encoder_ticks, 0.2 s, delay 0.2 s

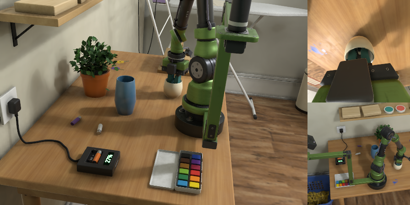R joints 43 10 -19 144 -1 31 -148, 112 -211 34, 0 0 -100, 94 -33 0, 17. Camera 36 1024 593, 11 -88 -45, -99 -15 6
2541,2160,1828,3690,2040,2402,368,17

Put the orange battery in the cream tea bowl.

2525,2115,1817,3682,1987,2459,391,17
